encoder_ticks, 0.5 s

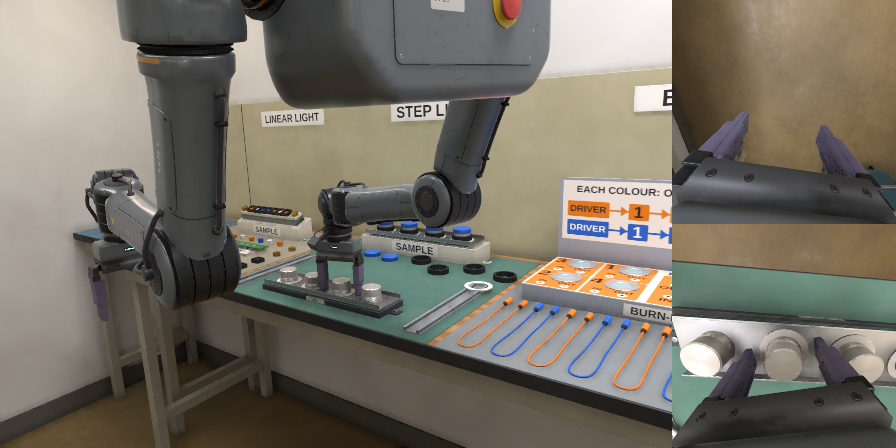R joints 14 0 3 73 15 -87 47, 509 -286 32, 0 0 -100, 90 43 0, 81. L joints 12 -3 -2 91 -11 -104 13, 500 199 132, 0 0 -100, 0 100 0, 94. Torso joints 569. Base. Camera -436 466 450, 77 -61 -21, -63 -77 -6
2211,2049,2081,2877,2213,1055,2587,81,2190,2013,2028,3083,1920,867,2199,94,569,0,0,2048

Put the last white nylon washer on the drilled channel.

2187,2069,2077,2979,2222,973,2578,81,2189,2012,2028,3084,1920,867,2200,94,569,0,0,2048
